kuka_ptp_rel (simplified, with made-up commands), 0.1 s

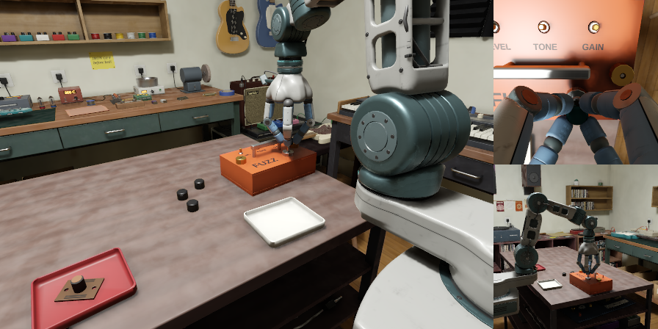R joints -2 13 6 112 1 62 121, 550 -63 989, 0 0 -100, -69 -73 1, 17, tips 0 -16 158, 19 0 157, 0 20 158, -18 0 157. Torso joints 584. Base. Camera 29 404 1222, 77 -50 -41, -55 -83 -3

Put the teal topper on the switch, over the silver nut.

PTP_REL {A1 0.00, A2 0.00, A3 0.19, A4 -0.01, A5 0.00, A6 -0.18, A7 0.01}
GRIP(3.0)
SET_thumb({thumb_x 0.0, thumb_y -1.0, thumb_z 0.6})
SET_index({index_x 0.1, index_y 1.0, index_z -0.5})
SET_middle({middle_x -1.0, middle_y 0.6, middle_z 0.8})
SET_ring({ring_x -0.1, ring_y 1.0, ring_z 0.7})
